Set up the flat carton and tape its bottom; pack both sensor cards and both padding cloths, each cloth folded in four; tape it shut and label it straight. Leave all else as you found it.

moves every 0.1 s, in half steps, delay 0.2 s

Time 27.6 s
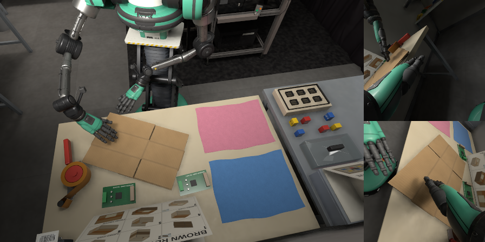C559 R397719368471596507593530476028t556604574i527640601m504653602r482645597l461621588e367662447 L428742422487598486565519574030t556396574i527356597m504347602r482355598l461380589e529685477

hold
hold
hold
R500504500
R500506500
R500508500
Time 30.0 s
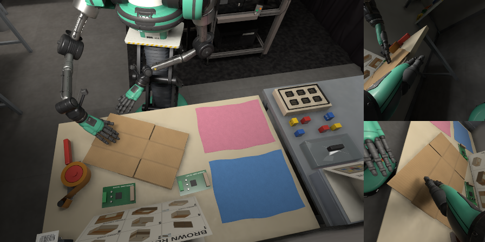C559 R398722368473596507593528476029t556604574i527640601m504655601r482645597l461621588e368663447 L427742422487598486565519574030t556396574i527356597m504347602r482355598l461380589e528685477

R500504506m501497503
R499504507
R499504510
R497504513
R498504514502498504500m503497504
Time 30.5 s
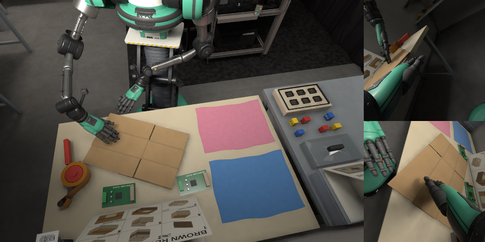C559 R398722368473596506593527476028t556604574i527640601m503654601r482645597l461621588e368663448 L427742422487598486565519574030t556396574i527356597m504347602r482355598l461380589e528685477

R497506516
R497506519m503496505
R496504520
R496504523m504494506
R497506521
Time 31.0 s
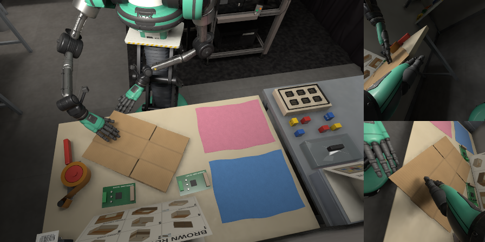C559 R398722372473596506593528476029t556604574i527640601m503655600r482645597l461621588e366664451 L427742422487598486565519574030t556396574i527356597m504347602r482355598l461380589e528685477

R496506520m503494506
R494506519m503494506
R497506516
R496506510m503495506 Lm500499499
hold
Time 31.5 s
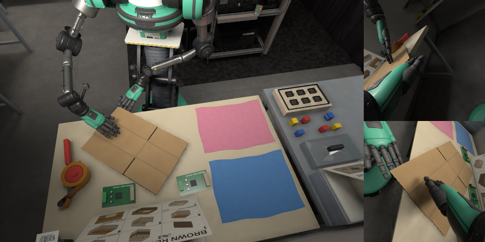C559 R397722376473596506593527476028t556604574i527640601m504654600r482645597l461621588e364664455 L427742422487598486565519574029t556396574i527356597m504347603r482355598l461380589e528685477

Rm504495506
Rm505494508
Rm505493508
Lm500499499
R499506504m505494506
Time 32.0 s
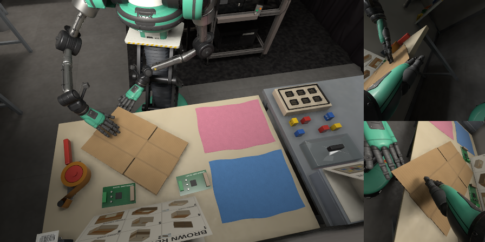C559 R397722377473596506593527476029t556604574i527640601m503655601r482645597l460621588e363664456 L427742422487598486565519574030t556396574i527356597m504347602r482355598l461380589e528685477

L500498500
Rm505493507 L500496500
L500494500
L501492498
L501490498
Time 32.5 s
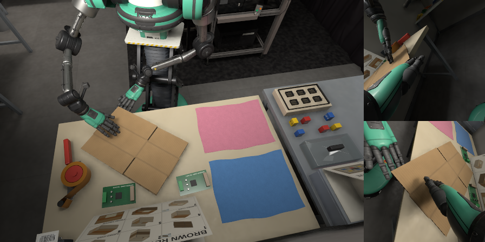C559 R397722377474596506593527476028t556604574i527641601m504654601r482645597l460621588e363664456 L428742422487598486565519574030t556396574i527356597m505347602r482355598l461380589e529685477

Rm505493507 L501488498
L501488498
L500488497r500499499
L500488497m499498498
Rm504493508l500499501 L503488497m498498497r500499498
